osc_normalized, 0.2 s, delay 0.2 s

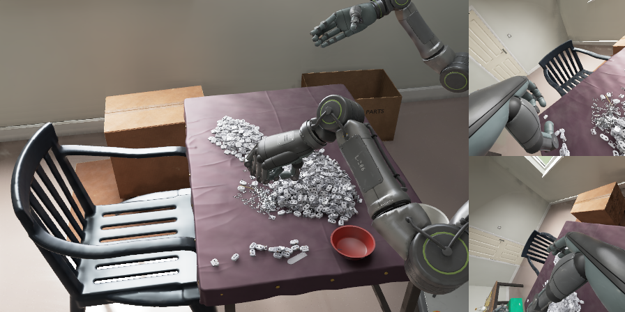R 732 3 348, -8 99 -12, 93 3 -37, 114, tips 18 -13 147, 25 124 148, 5 125 149, -15 125 145, -33 123 122. L 586 557 205, 15 -1 -99, -82 -56 -12, 21, tips 20 -27 128, 20 -80 129, 7 -52 88, -12 -47 78, -25 -47 71. Camera 109 1273 921, 50 -62 -60, -79 -61 -3

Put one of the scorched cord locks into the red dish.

[0.000, 0.000, 0.000, 0.000, 0.000, 0.000, -1.00, 0.000, 0.000, 0.000, 0.000, 0.000, 0.000, 0.000, 0.000, 0.000, 0.000, 0.000, 0.000, 0.000, 0.000, 0.000, 0.051, 0.079, -0.084, 0.116, 0.036, -0.191, 0.70, -0.003, 0.016, 0.010, -0.004, -0.028, 0.016, 0.000, 0.000, 0.019, 0.000, 0.004, 0.022, 0.004, -0.001, 0.009]
